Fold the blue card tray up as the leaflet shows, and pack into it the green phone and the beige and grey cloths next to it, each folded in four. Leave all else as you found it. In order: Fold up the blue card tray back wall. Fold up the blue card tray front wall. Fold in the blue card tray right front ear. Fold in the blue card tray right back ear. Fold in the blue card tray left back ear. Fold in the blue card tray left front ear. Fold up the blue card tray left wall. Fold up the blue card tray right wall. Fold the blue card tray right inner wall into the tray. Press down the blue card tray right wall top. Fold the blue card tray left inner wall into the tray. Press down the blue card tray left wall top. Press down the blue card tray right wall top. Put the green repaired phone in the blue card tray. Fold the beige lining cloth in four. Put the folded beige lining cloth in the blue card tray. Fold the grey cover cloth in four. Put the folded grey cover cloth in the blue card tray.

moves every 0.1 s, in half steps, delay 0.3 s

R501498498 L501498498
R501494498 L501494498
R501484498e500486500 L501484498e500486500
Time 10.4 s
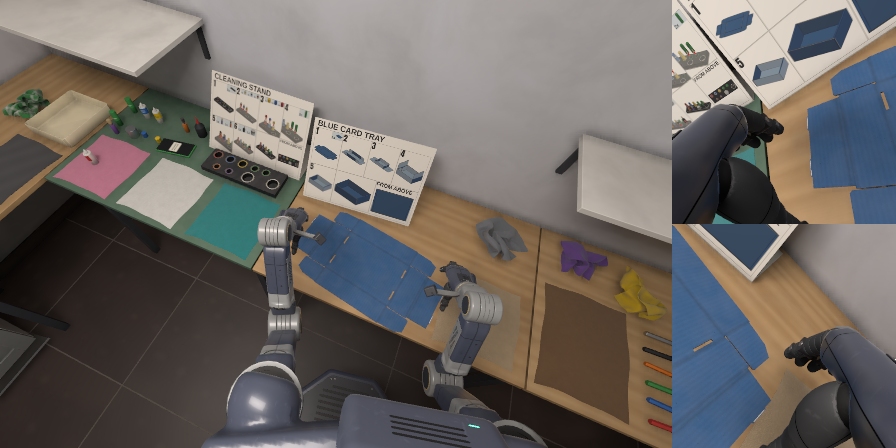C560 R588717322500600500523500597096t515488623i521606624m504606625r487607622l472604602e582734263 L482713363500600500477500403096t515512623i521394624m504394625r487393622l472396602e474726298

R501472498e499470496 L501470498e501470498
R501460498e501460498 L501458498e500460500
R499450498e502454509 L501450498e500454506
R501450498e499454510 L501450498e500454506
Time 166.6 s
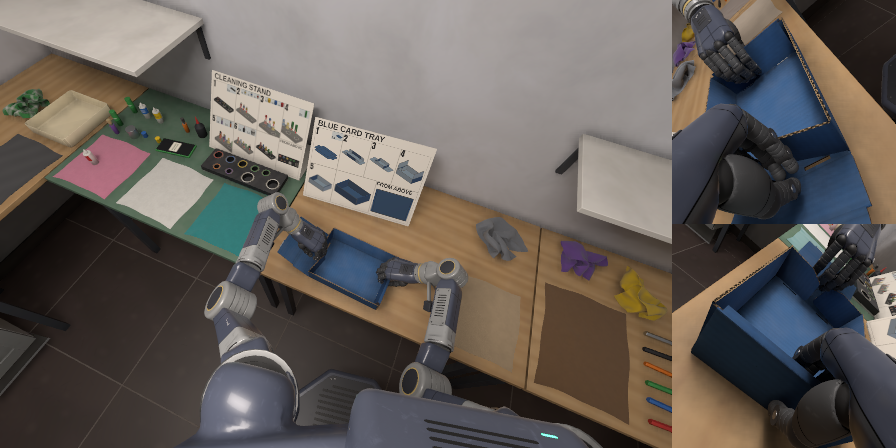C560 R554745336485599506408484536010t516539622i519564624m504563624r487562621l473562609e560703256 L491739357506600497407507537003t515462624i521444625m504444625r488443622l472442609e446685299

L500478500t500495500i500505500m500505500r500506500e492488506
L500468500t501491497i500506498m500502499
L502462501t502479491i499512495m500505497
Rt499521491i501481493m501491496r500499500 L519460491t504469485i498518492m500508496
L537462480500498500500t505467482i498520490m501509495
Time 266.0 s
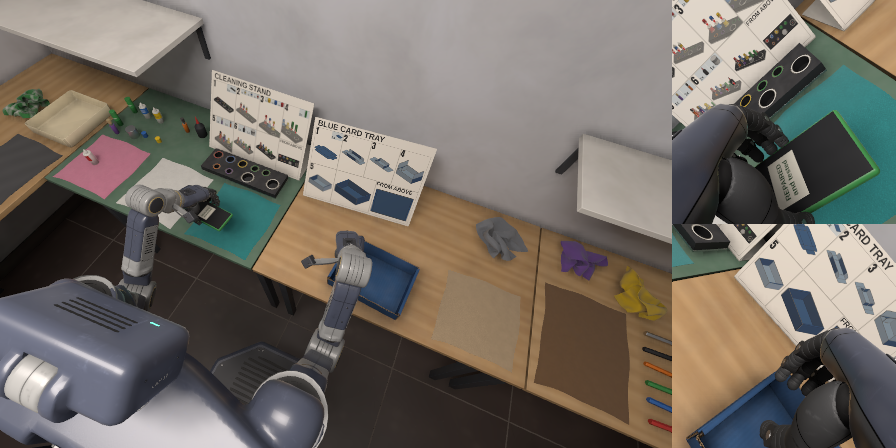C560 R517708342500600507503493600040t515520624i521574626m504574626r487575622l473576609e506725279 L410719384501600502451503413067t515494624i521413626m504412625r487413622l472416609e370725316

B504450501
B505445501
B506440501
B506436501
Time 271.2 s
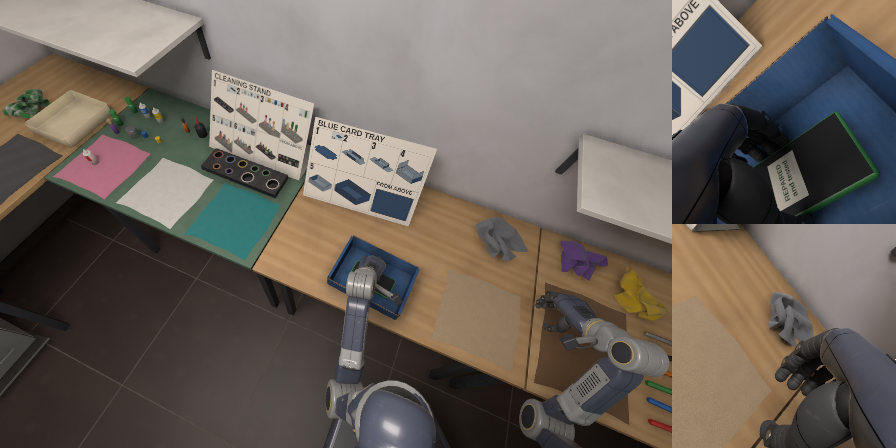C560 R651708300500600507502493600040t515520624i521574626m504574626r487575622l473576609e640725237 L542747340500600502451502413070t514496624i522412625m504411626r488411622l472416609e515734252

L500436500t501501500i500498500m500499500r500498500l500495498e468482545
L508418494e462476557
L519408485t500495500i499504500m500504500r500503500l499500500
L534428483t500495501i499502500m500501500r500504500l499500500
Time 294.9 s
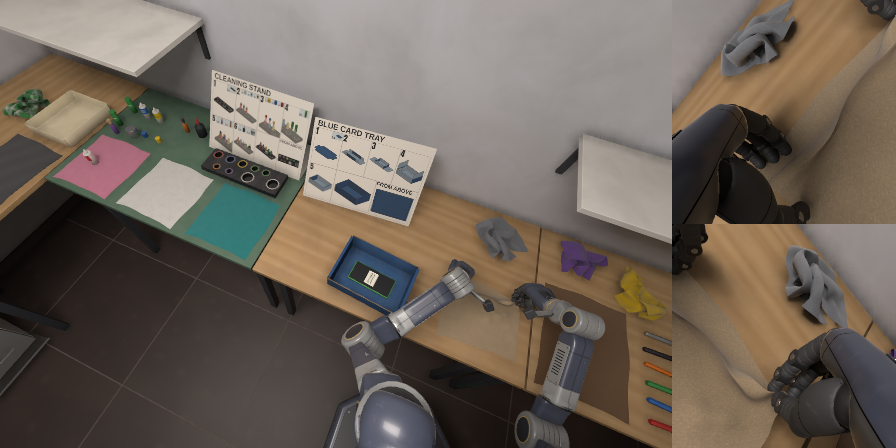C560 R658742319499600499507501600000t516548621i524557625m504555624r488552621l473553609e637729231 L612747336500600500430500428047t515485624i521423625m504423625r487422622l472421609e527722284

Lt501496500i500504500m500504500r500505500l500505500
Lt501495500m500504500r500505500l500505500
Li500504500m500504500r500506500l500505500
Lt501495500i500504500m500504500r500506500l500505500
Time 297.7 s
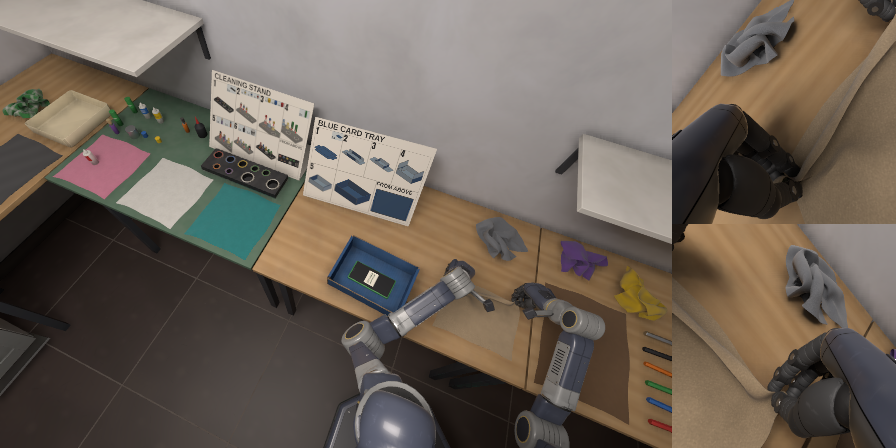C560 R658742319499600499507501600000t516548621i524557625m504555624r488552621l473553609e637729231 L612747336500600500430500428000t515464625i521450626m504452626r487453621l472451609e528722285

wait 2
R499494498t503522488i496482493m501492497 L497506497t502478492i500509496
R498488493502500499500t503520490i496484494m501493498 L495498494500500500500t502475490i499511495m501508496
R495480488505500497500t502518491i497485494m501494498r500499500 L494486492502500499500t502475490i499512495
R493474481505500497500t503517491l500499500 L491472489504500499500t502475490
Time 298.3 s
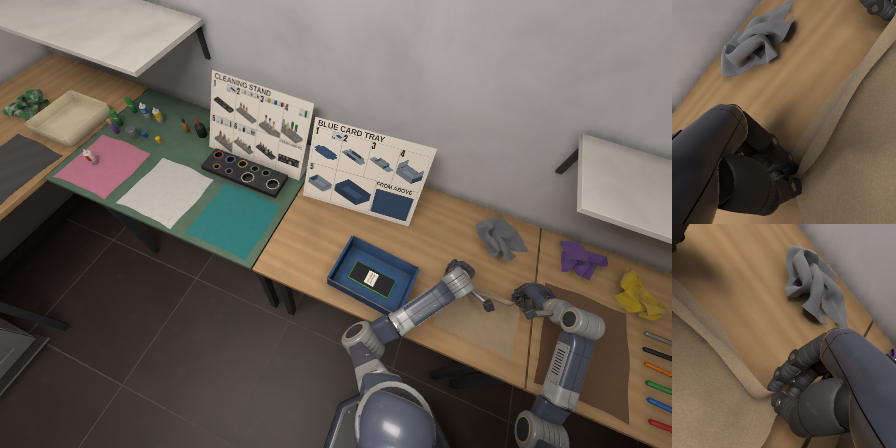C560 R658742319499600499507501600000t516548621i524557625m504555624r488552621l473553609e637729231 L612747336500600500430500428000t515463625i520449626m504451626r487453621l472451609e527722284

R491470474505500497500t503516492i499486494 L489464486505500497500
R490470472507500498500t503516493i498486495 L489462486505500497500
R488470471507500496500t503515493i498487495 L489464482507500498500
R488472469507500496500 L487464475509500497500
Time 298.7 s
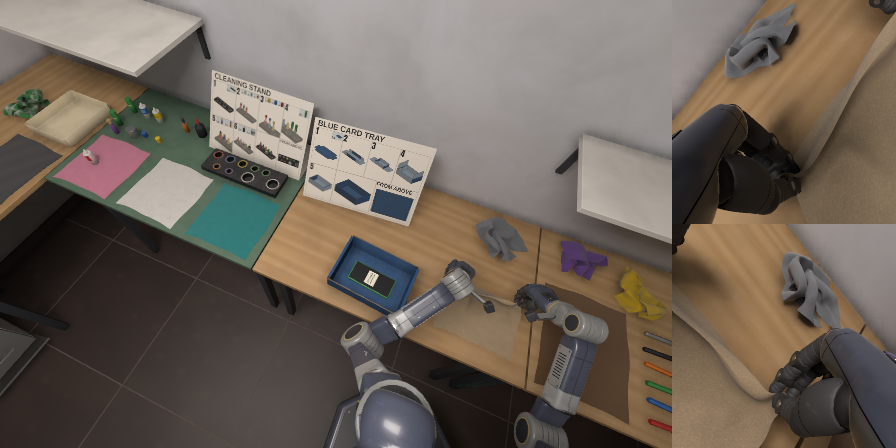C560 R657737316501600502507498600000t515547622i522557626m504555625r488551621l473553609e636730228 L610743335500600502430502428000t515461625i521448626m505450627r487453621l472451609e526723283

R487476467507500496500 L486468471507500496500
R486478464507500496500m500495498 L486472471507500496500
R484482464507500498500t503514494 L485478468509500497500
R484486462507500498500 L484482470509500497500
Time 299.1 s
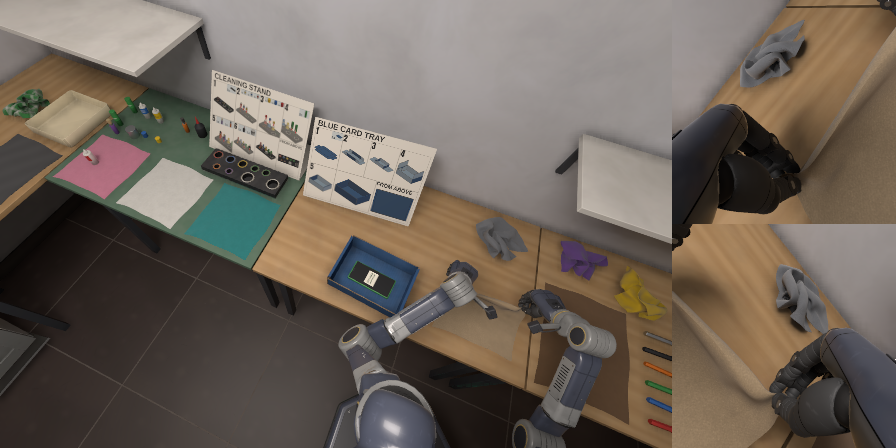C560 R654732311504600507507493599000t515547622i521557626m504555625r488551621l473552609e635731225 L608736331503600507430507429000t515461625i521448626m505450627r487453621l472451609e525724282

R486488464507500496500 L484486470509500497500
R488492469507500496500r500499500 L486490471507500498500
R491494474 L489492476505500497500
R495496482502500499500 L491496483504500499500e492506485
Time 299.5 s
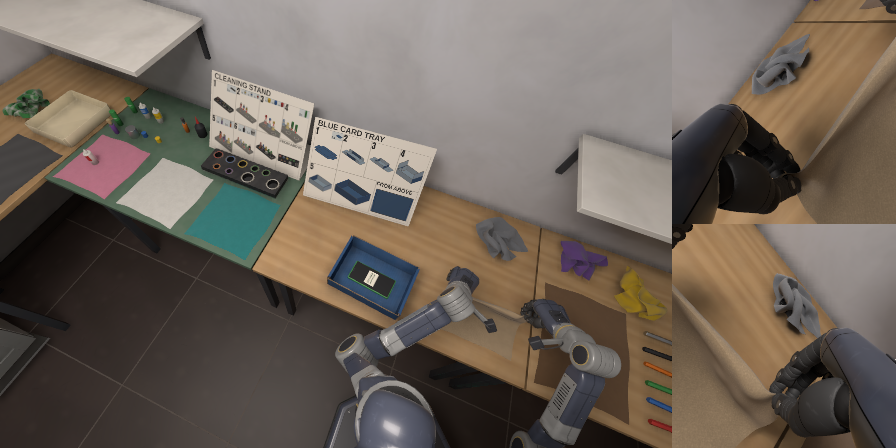C560 R651727302506599514507486599000t515547622i521557626m504555625r488551621l473552609e631734216 L605731324506599515431515429000t515461625i521448626m505450627r487453621l472451609e523728274

L495498490
hold
hold
hold
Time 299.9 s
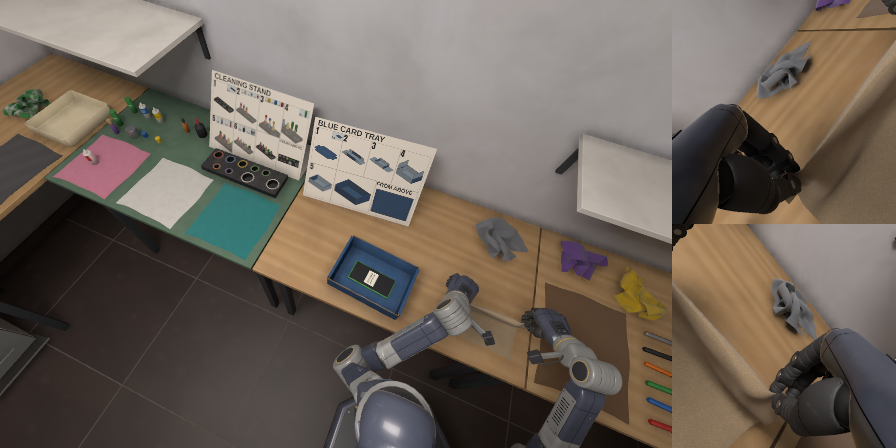C560 R649726298508598517507482598000t515547622i521557626m504555625r488550621l473552609e630735212 L603729320508598519431519430000t515461625i521448626m505450627r487453621l472451609e521730270

hold
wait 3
R498500493502500499500 L497500497502500499500
R494504486504500499500 L492502491505500497500
R488508478507500498500 L488506484507500498500
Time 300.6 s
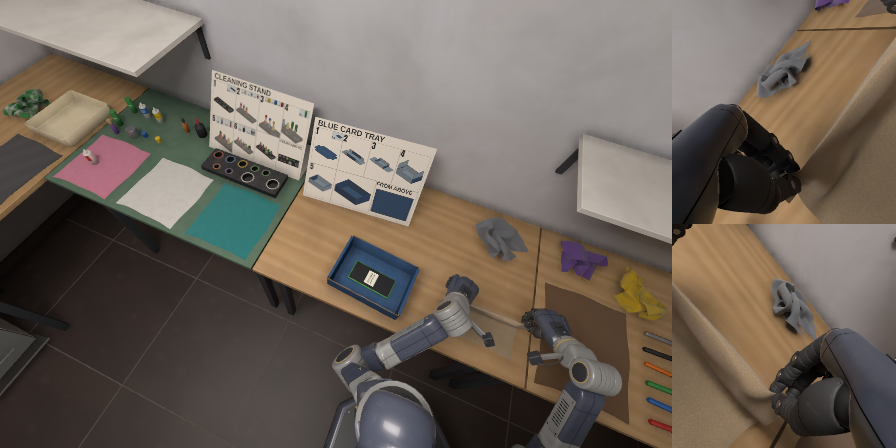C560 R649726298508598517507482598000t515547622i521557626m504555625r488550621l473552609e630735212 L603729319508598519431519430000t515461625i521448626m505450627r487453621l472451609e522730270

R485510473510500495500 L487510479509500497500
R484516470512500495500 L487516479510500495500
R483524472512500495500 L487520479512500495500
R483530472512500493500 L489522482514500494500
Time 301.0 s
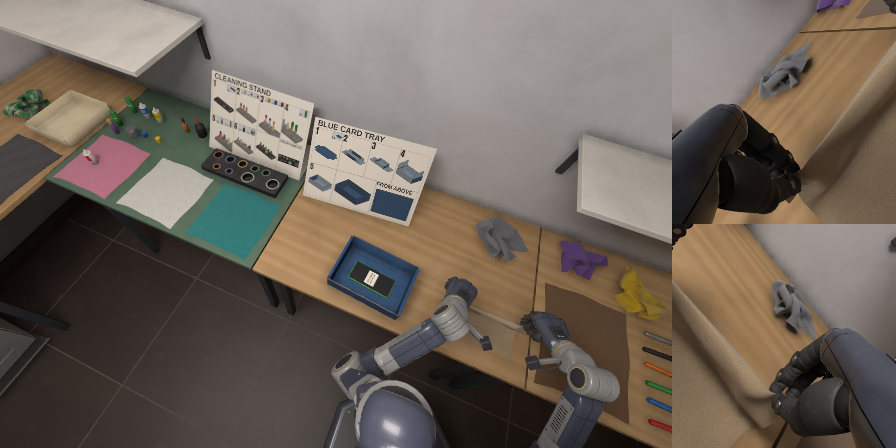C560 R647728295509597521507478597000t515547622i521557626m504555625r488550621l473552609e626736203 L601730317509597523431523431000t515461625i521448626m505450627r487453621l472451609e521733260

R485532473512500493500 L492526485512500493500
R489536480514500494500 L493528489512500493500
R493538489514500494500 L492532491514500496500
R496538493512500495500 L493532496512500495500
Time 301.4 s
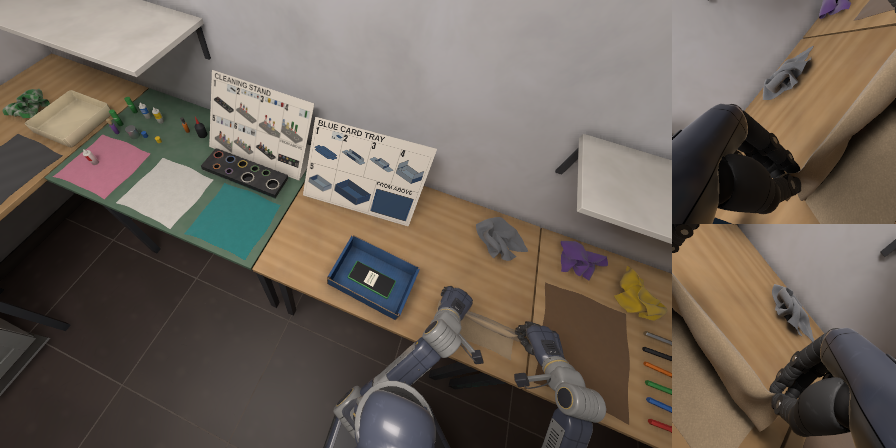C560 R644733289514594530505469595000t515547622i521557626m504555625r488550621l473552609e620734185 L599735314514594531433532433000t515461625i521448626m505450627r487453621l472451609e526736233

R497532495509500497500 L496530499509500497500
R499524498507500496500 L498522499507500498500
R501518498 L498514501507500498500
R501510498502500499500
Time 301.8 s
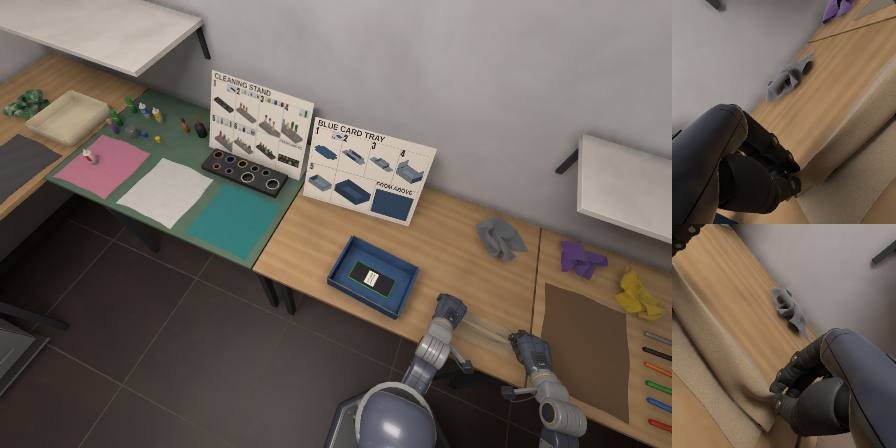C560 R643741287517591539504460592000t515547622i521557626m504554625r488550621l473552609e616730172 L598742313518590539434540437000t515461625i521448626m505450627r487453621l472451609e532731215

hold
hold
hold
R501490502498500501500 L499492502498498501500
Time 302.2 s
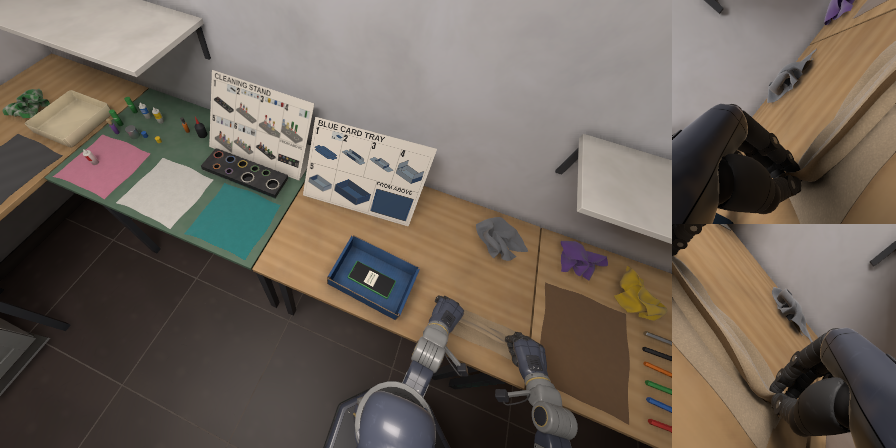C560 R643744287519589541503457590000t515547622i521557626m504555625r488550621l473552609e615729170 L598744313519588543434544439000t515461625i521448626m505450627r487453621l472451609e532731213

R503480505493500502500 L501484504493500502500e506508523
R505470510488500505500 L502476507489500503500e498516548
R508462515486500506500 L503472509486500504500
R511458520483500507500 L504472514485500508500
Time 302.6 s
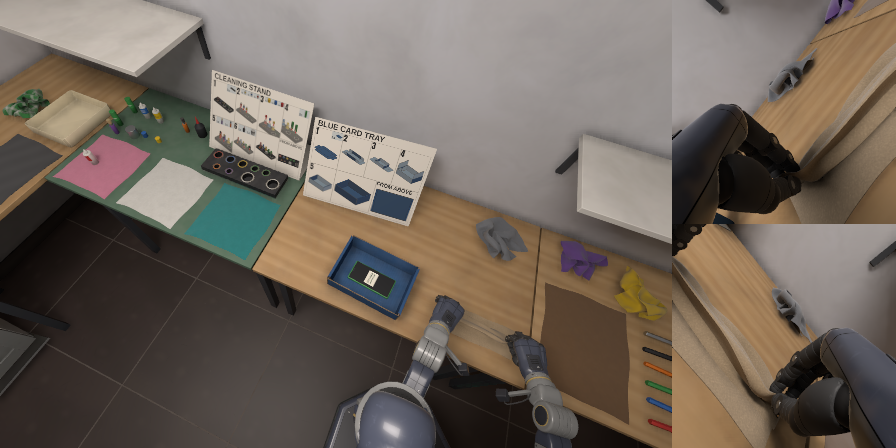C560 R643743288518590540504459591000t515547622i521557626m504554625r488550621l473552609e616730173 L599743313518590541434542437000t515461625i521448626m505450627r487453621l472451609e533731215

R510458522483500507500 L506472516483500507500
R511456526483500507500 L504474520481500509500e436496677
R514454531481500509500 L506470523481500509500e459476671
R518456537481500509500 L513466527481500509500
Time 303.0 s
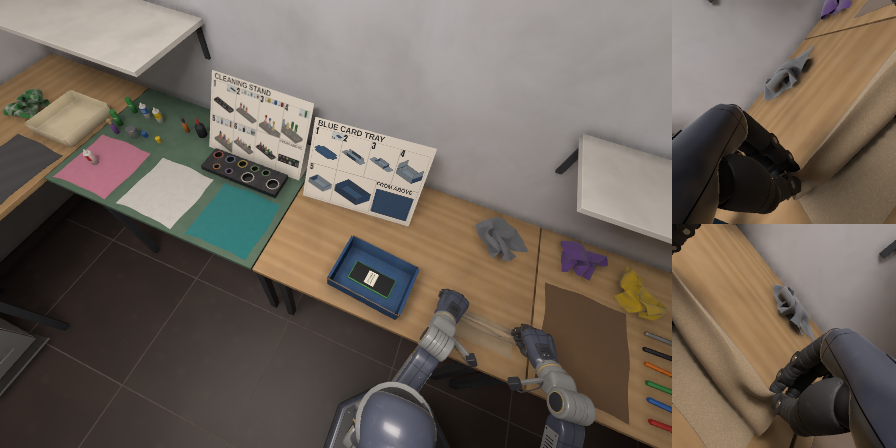C560 R645734292513595529506470595000t515547622i521557626m504555625r488550621l473552609e622735190 L600737316514594531432531433000t515461625i521448626m505450627r487453621l472451609e524736240

R521464542481500509500 L516470530481500509500
R521476542481500507500 L515478532483500507500
R518486539486500506500 L515488532483500507500
R514492531490500505500 L513496527488500507500
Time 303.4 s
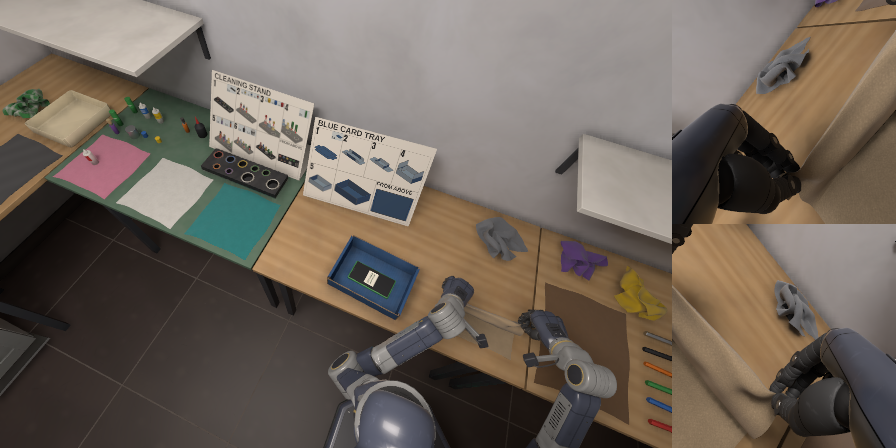C560 R648726299507598516507483598000t515547622i521558626m504555625r488550621l473552609e629736210 L602732321508598518431519430000t515461625i521448626m505450627r487453621l472451609e519731266

R512496522493500504500 L509500519491500503500
R507498512 L505500510
L501498504
hold
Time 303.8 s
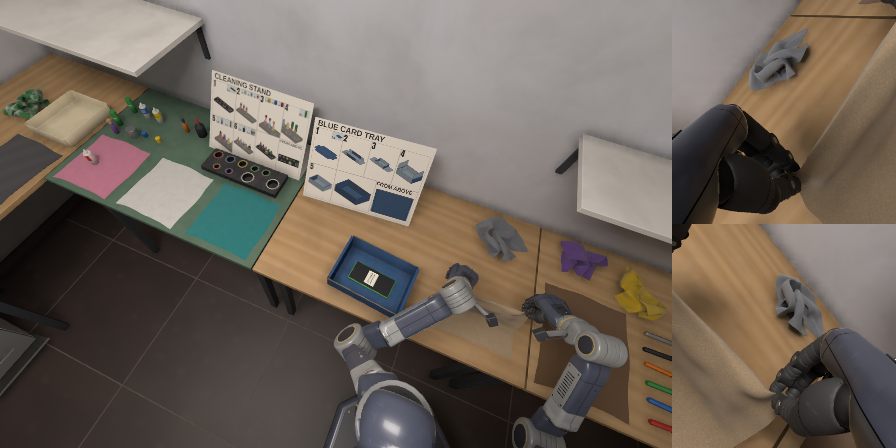C560 R651724307502600505507495600000t515547622i521558626m504555625r488550621l473552609e636730229 L605730327503600507430507429000t515461625i521448626m505450627r487453621l472451609e523723284

R501500498
hold
hold
R499502498502500499500 L499502498502500501500
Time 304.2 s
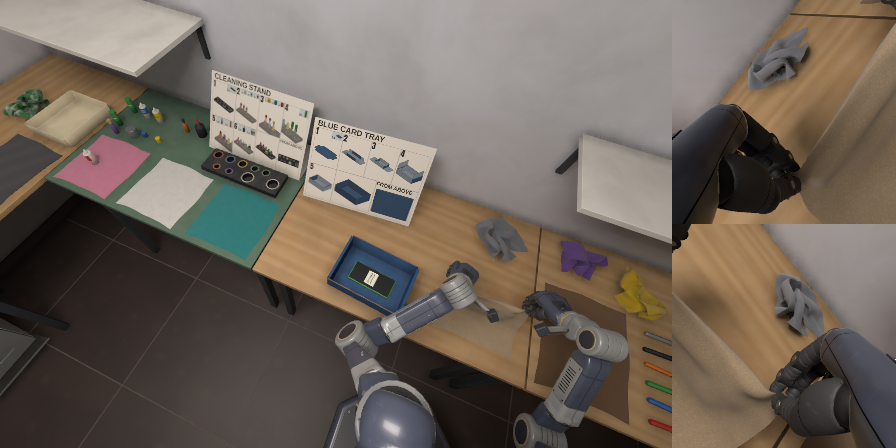C560 R652724307502600505507495600000t515547622i521558626m504555625r488550621l473552609e636730229 L605730328503600506430506429000t515461625i521448626m505450627r487453621l472451609e523722285

R499504498505500497500 L499504498504500499500
R499508498509500497500 L499506498507500496500
R497508497512500495500 L497508497510500495500
R497508495512500493500 L497508497512500495500
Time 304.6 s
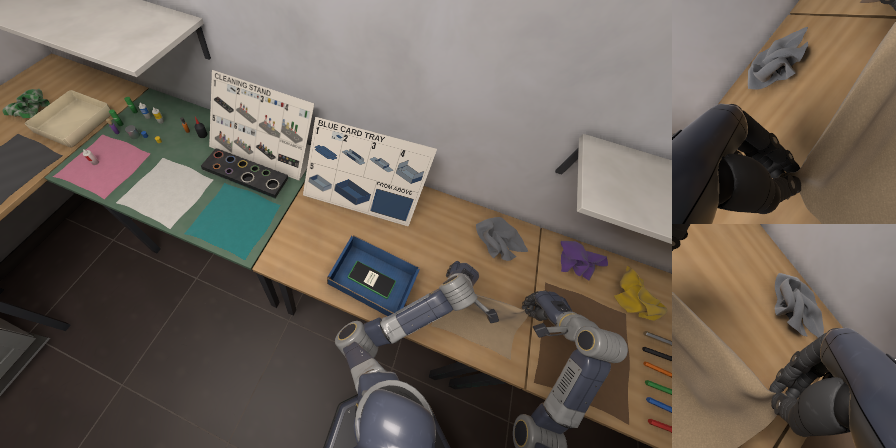C560 R652725308503600507507493599000t515547622i521558626m504555625r488550621l473552609e636731228 L605731328503600508430508429000t515461625i521448626m505450627r487453621l472451609e523723284

R498508493515500492500 L497508497512500495500
R495506488517500493500 L497504495512500495500
R491504481514500494500 L496502493514500494500
R489502474514500494500 L493504488514500494500
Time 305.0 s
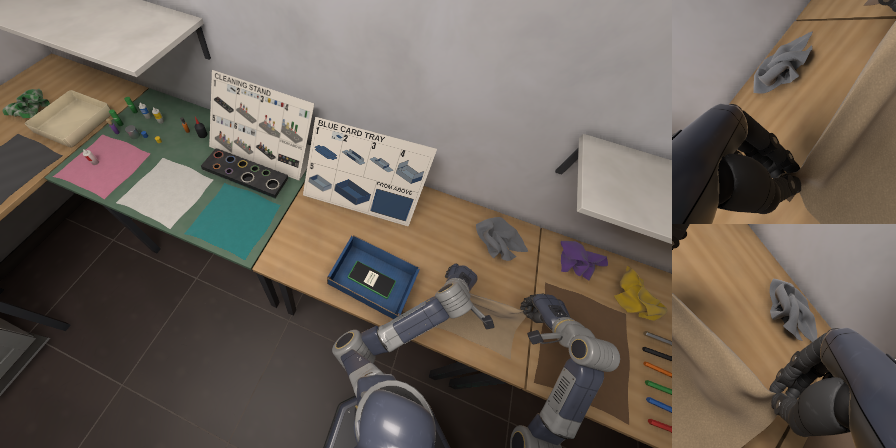C560 R651727307508598516507483598000t515547622i521558626m504555625r488550621l473552609e633733220 L605733328507599516431516430000t515461625i521448626m505450627r487453621l472451609e521727277

R486502469514500494500 L493502481512500495500
R487506467514500494500 L490502476512500495500
R487516467512500493500 L489502474512500493500
R487526467512500495500 L487506475512500493500
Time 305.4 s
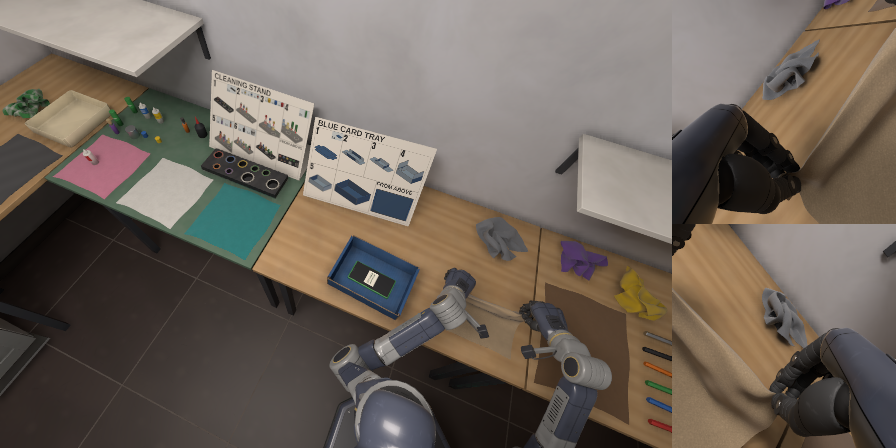C560 R650728304512596526506473596000t515547622i521558626m504555625r488550621l473552609e629735211 L604733327510596524431525432000t515461625i521448626m505450627r487453621l472451609e520730270

R487532467509500497500 L487514475512500495500
R487534467509500497500 L490522472512500495500
R486534469510500495500 L490526472512500495500
R488532469507500496500 L490526472512500495500
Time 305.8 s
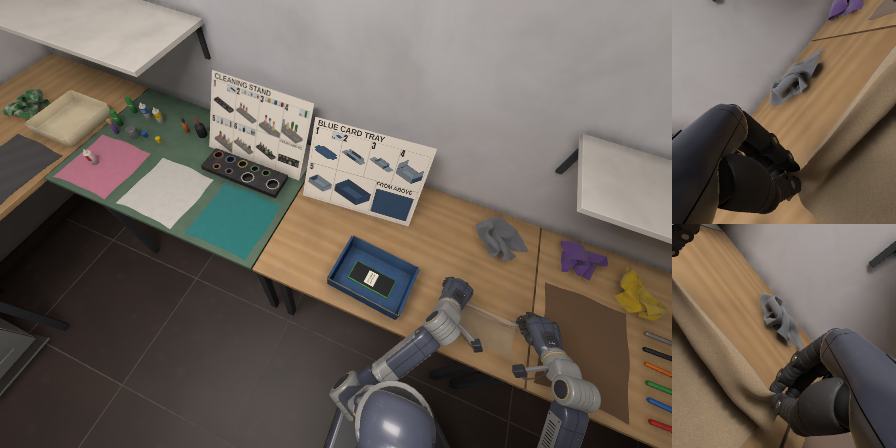C560 R647732297516592535505464593000t515547622i521558626m504555625r488550621l473552609e623736195 L602734322515593533433534434000t515461625i521448626m505450627r487453621l472451609e520735254

R490532472507500498500 L487526473509500497500
R490530478507500498500 L488524478509500498500
R489526482505500497500 L488520484507500498500
R492520485 L491516487505500497500
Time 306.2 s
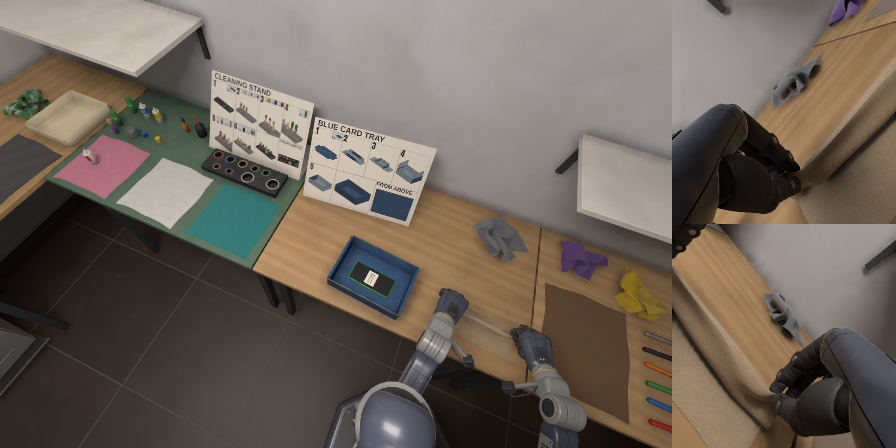C560 R644739290518589541504458591000t515547622i521558626m504554625r488550621l473552609e618732178 L600740316518589541434542437000t515461625i521448626m505450627r487453621l472451609e531734223

R497512489502500499500 L495510490
R500506494 L497504495
R499502498
L498500499
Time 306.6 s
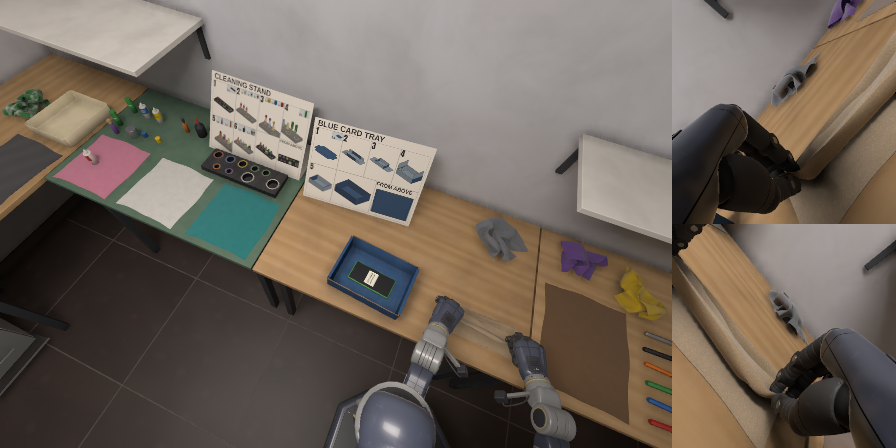C560 R643744287520587544503454589000t515546622i521558626m504555625r488550621l473552609e615728168 L598744312520587545435546440000t515461625i521448626m505450627r487453621l472451609e533729209

hold
R500498500498500501500t502514494i499487495 L500498500498500501500t502477491i499512495r500499500
R500498500488500505500t502507497i500491497m500498499r499503500l499502500 L500498500490500505500t501485494i499507497m500503497r500496501l500497500
R501498502481500509500t501494501i500499499m500503500r499508501l499506500 L499498502481500507500t500495498i500500499m499497498r500492501l500493500
R501498502478500510500t500485502i500504499m500508500r500511500l500509500 L499498502479500508500t500508500i500488501m499488499r500488501l500486500e500520556
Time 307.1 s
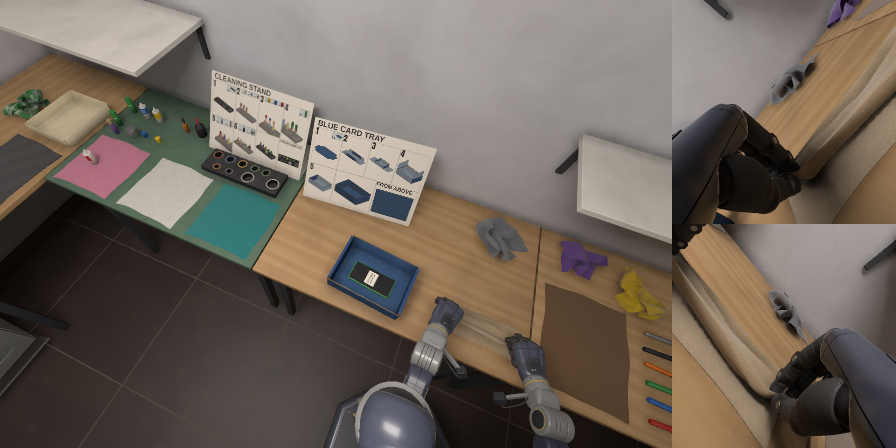C560 R643745287520587544503454589000t515546622i521558626m504555625r488550621l473552609e614728168 L598744312520587545435546440000t515461625i521448626m505450627r487453621l472451609e533729209

R499498502476500510500t500487502i499503499m500506500 L499498502478500510500t500503499i500497499m500494499r500493500l500494500
R499496502476500510500t500484501i500509500m500509500r501509500l500511500 L500496500476500510500t500513500i500489499m500487500r501493499l500490500
R499496502478500510500t500494500i500505500m500504500r500505500l500507500 L500498500476500510500t500504500i500498499m500496500r500496500l500496500
R499496502478500510500t500491500i500509500m500508500r500509500l500510500 L498502499476500511500t500511500i500489500m500490500r500488500l500489500
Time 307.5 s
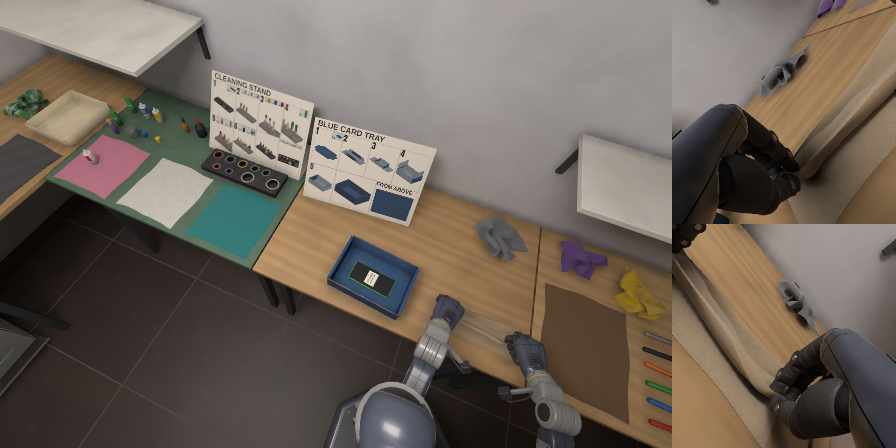C560 R643745287514594531506468595006t515538624i521559625m504559625r487558622l472559609e618732178 L598744312514593533433533434005t515462624i521442626m504443625r487444622l472441609e533734222

R499496502481500509500m500506500 L498502499480500511500t500508500m500493500l500491500e446492624
R500496500488500505500 L500498500490500505500r500492500
Rl500502500 L501496496
hold
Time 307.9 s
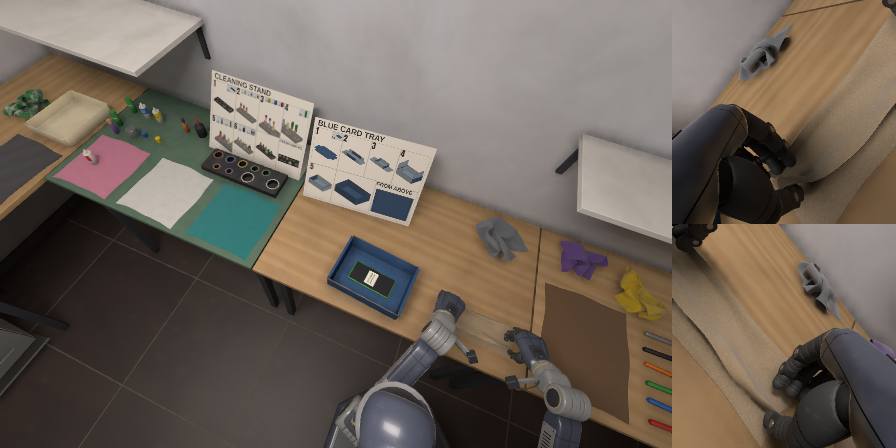C560 R643745287507599515507485599026t515526624i521567625m504567625r488567621l473570609e622735190 L598745312506599516431515430023t515472624i521434625m504434625r487435622l472432609e519735250

hold
R491500502489500503500 L501500498488500505500
R486498506479500508500 L502500499478500512500
R484496510474500509500 L504500499474500515500
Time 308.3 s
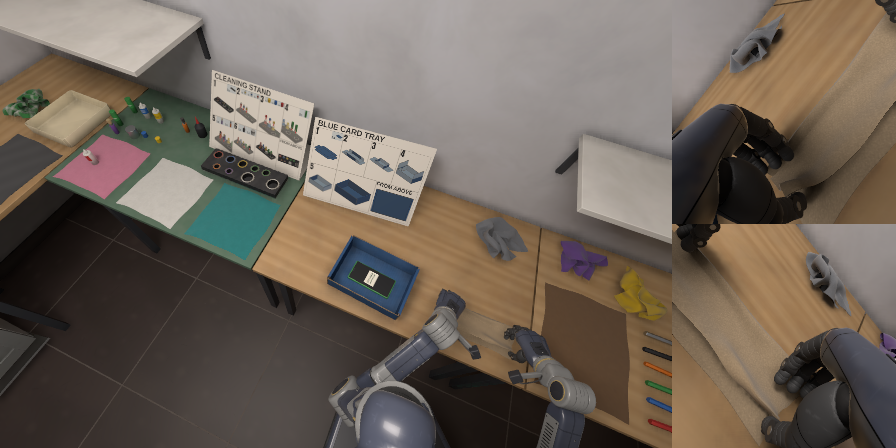C560 R643744286505599511508488599032t515523624i521570625m504570625r488571621l473573609e622736192 L598744312505599513431513429032t515477624i521430625m504430625r487430622l472428609e519735251

R486498506475498507500 L505500497476498516500
R491500502486500504500 L504500495487500509500
R496504499 L501504496
R499508498500500500500 L497508497500500500500
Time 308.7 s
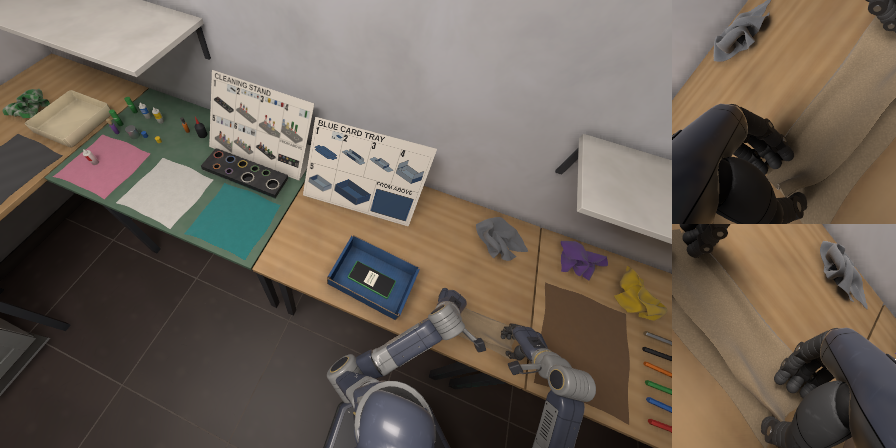C560 R640744287501600498508502600033t515523624i521571625m504570625r488571621l473573609e626736201 L598745311497600499430498428032t515477624i521430625m504430625r487429622l472428609e518731267

R499510498 L497508497
R498506493 L497504491
R496502486 L493502483
R493498483 L489500476
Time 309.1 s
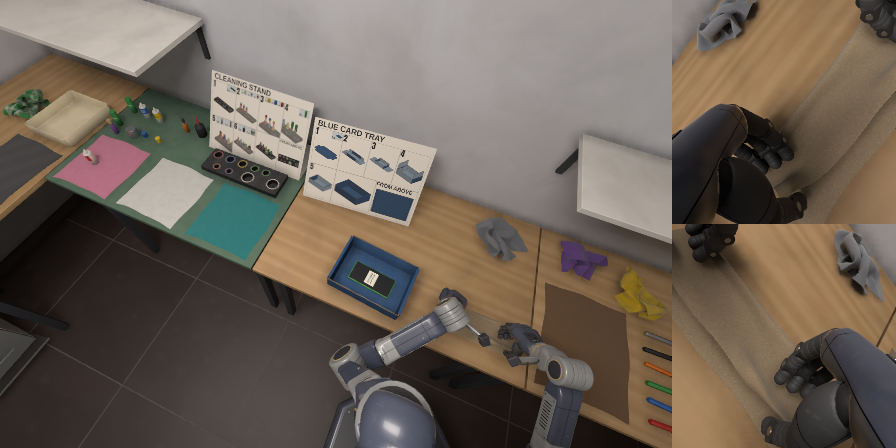C560 R639746288499600491507509599033t515523624i521571625m504570625r488571621l473573609e627736204 L598746311493600493431491429032t515477624i521430625m504430625r487429622l472428609e519730270

R491498481 L489498474
R493498483 L489498476
R492500485 L490500478
R492500485 L490500478e495504482
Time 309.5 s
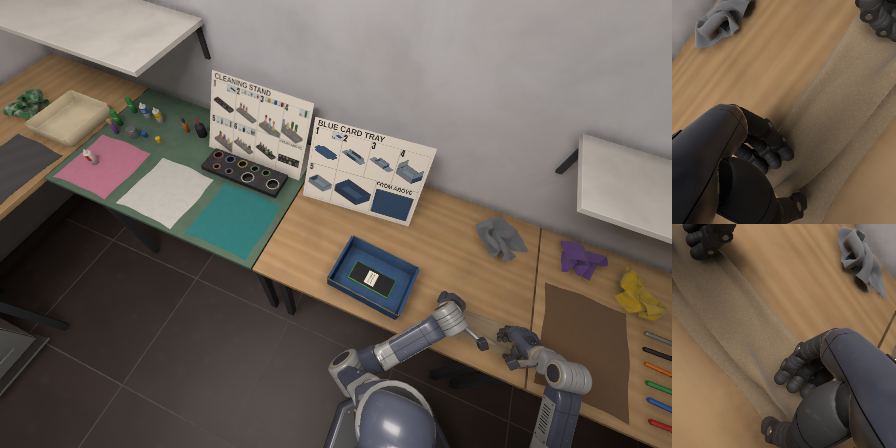C560 R638746285499600491508509599033t515523624i521571625m504570625r488571621l473573609e626736202 L597746308493600494431491429032t515477624i521430625m504430625r487429622l472428609e519731267

R492498485 L489500480e496504484
R495498490 Le500502487
hold
R501500498
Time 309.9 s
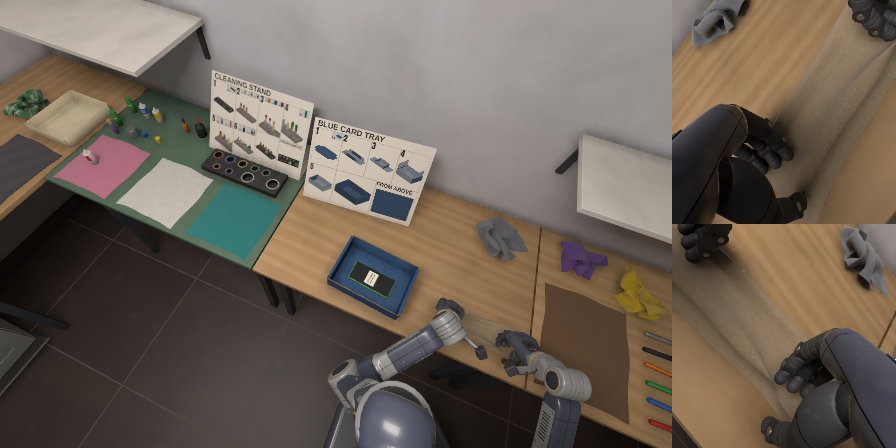C560 R636746282499600492508508599033t515523624i521571625m504570625r488571621l473573609e625736198 L594746302493600494431491428032t515477624i521430625m504430625r487429622l472428609e518733260

hold
hold
hold
hold
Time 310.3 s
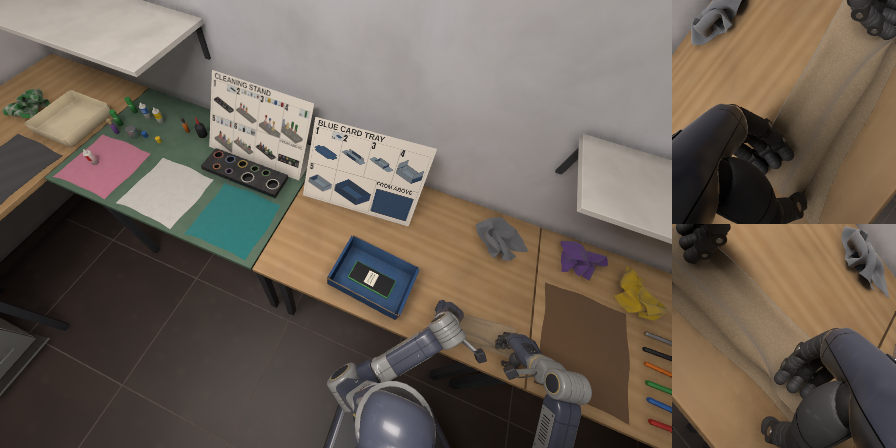C560 R636746281499600491507509599033t515523624i521571625m504570625r488571621l473573609e625736197 L594747302493600494431491429032t515477624i521430625m504430625r487429622l472428609e518733259

R497498495 L502496501497500503500
R497498491 L504492501494500505500
R495498488 L502494494497500503500
R494498486 L496496486
R493498481 L493496481500500500500
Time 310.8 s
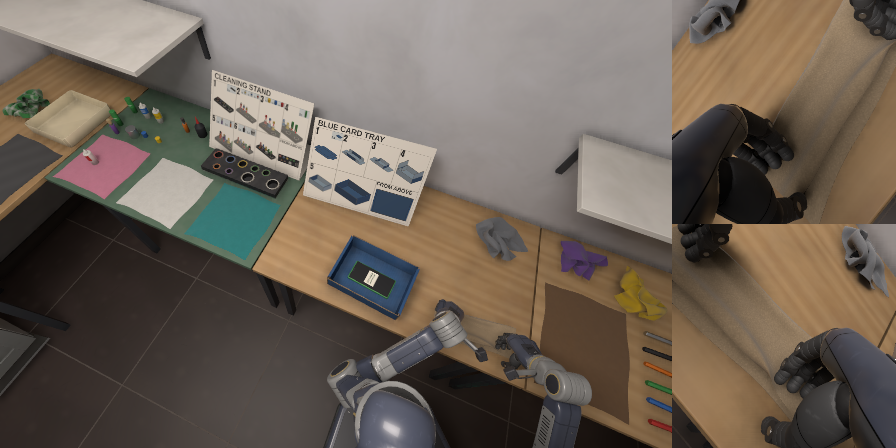C560 R636746280499600492508509599033t515523624i521571625m504570625r488571621l473573609e624736196 L594746302491599491431488429032t515477624i521430625m504430625r487429622l472428609e518732264

R493498481 L493498481
R493500483 L493500483
R491500487 L494500486
R494500492
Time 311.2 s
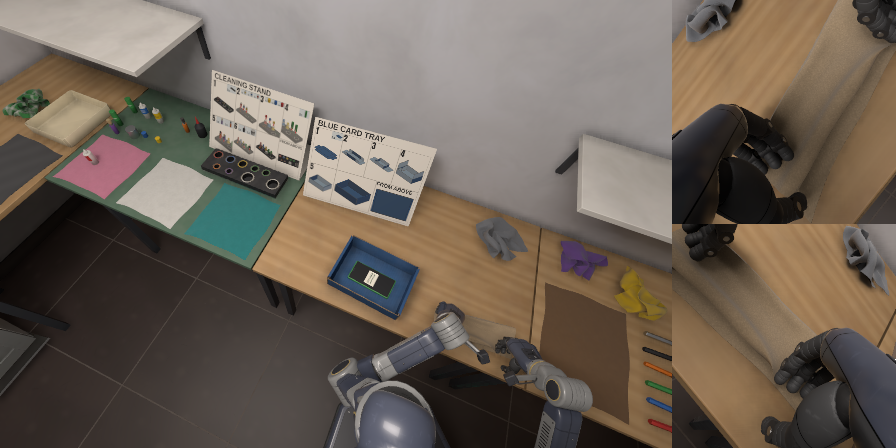C560 R634746276499600492508508599033t515523624i521571625m504570625r488571621l473573609e623736193 L593745299491599491431487429032t515477624i521430625m504430625r487429622l472428609e519733261

hold
L499500498
hold
hold
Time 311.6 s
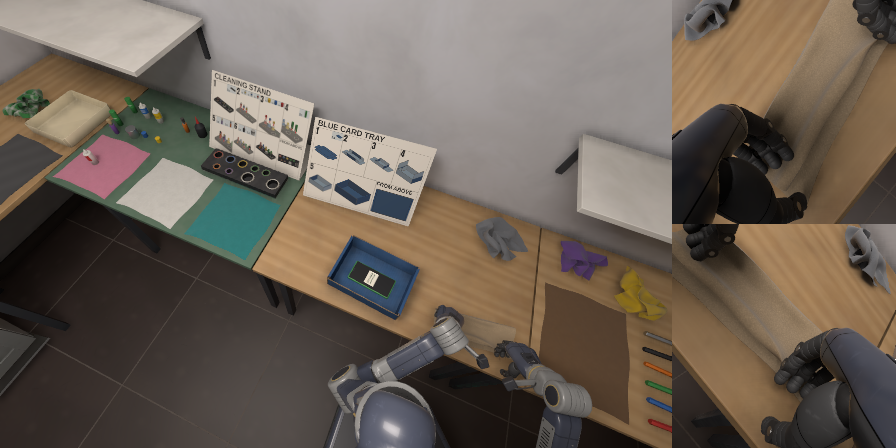C560 R633746275499600492508508599033t515523624i521571625m504570625r488571621l473573609e623735191 L593745297491599491431487429032t515477624i521430625m504430625r487429622l472428609e519733259

R502492501m500501500r500501500 L502492501501504498500t500501500i500499500m500499500r500499500l500499500
R505486504t500498500i500502500m500502500r500502500l500502500 L503484505503510497500t500502500i500498500m500498500r500497500l500497500
R508480509502500499500 L505480510506518495500
R511476514504500499500t500497500i500502500m500502500r500502500l500503500 L508482515506524493500t500503500i500497500m500497500r500497500l500497500
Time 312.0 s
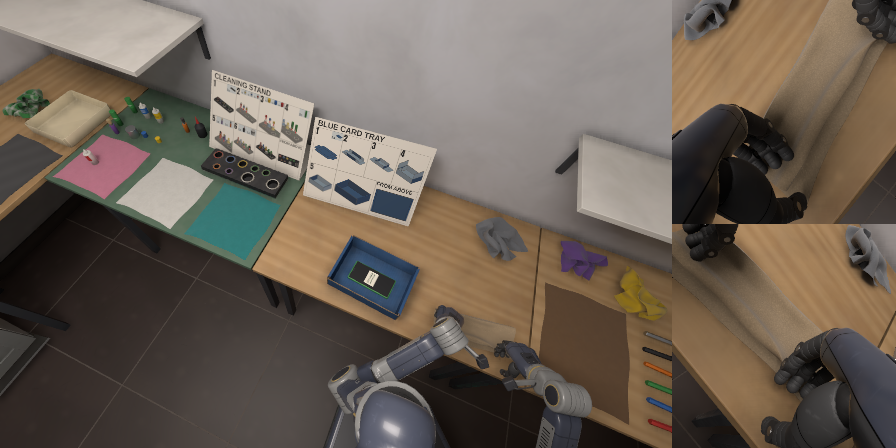C560 R633745275499600491507509599033t515523624i521571625m504571625r488571621l473573609e623736191 L593745297491599491430487430033t515477624i521430625m504429625r487429622l472427609e519733259

R515480519 L509486519504530493500
R518488524504500501500t500498500i500502500m500502500r500502500l500502500 L510492524502532494500t500503500i500497500m500497500r500498500l500498500
R519492529504500499500 L511494526501534496500
R520494531504500499500t500498500m500502500r500502500l500501500 L513494527501534496500t500502500i500498500m500498500r500498500l500498500
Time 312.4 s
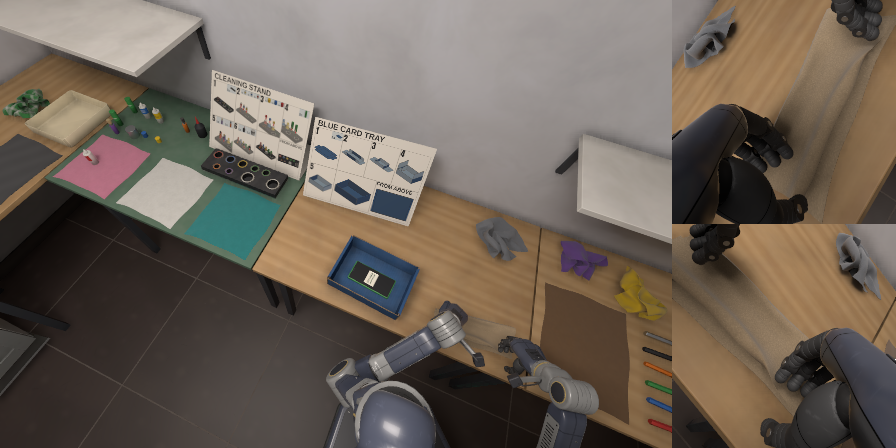C560 R635741278499600494507507600037t515521624i521573625m504573625r488573621l473575609e624736195 L594742300494600496420492440038t515479624i521427625m504427625r487426622l472424609e518732262

R521496534504500499500 L513494527502534494500
R523496534504500499500i500501500l500501500 L513494527502534494500t500501500e489478543
R523496536504500499500 L511494524502532494500e491476543
R521498534504500499500 L511496520501528496500
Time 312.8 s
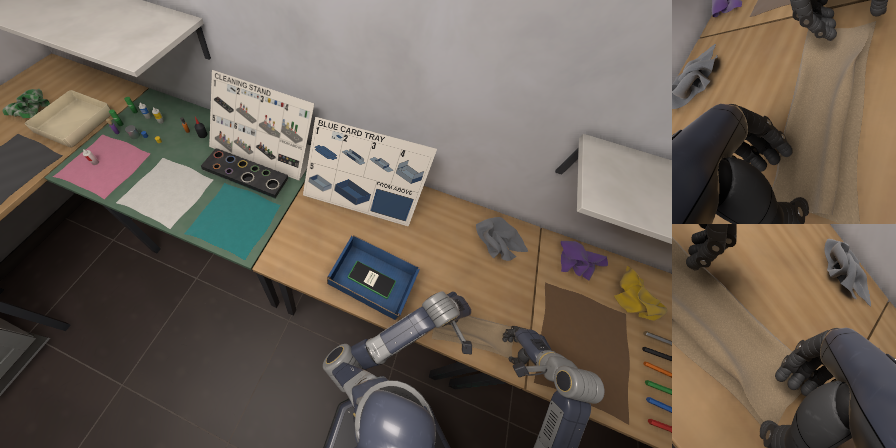C560 R640740286499600496507504600041t515519624i521574625m504575625r488575621l473577609e627736204 L598740307496600498406496466043t515482624i521424625m504424625r487424622l472422609e515728273

R517498526 L510498516501520496500
R511498518 L507498511501512498500
R503498509502500501500 L503498505501506498500
L500500500
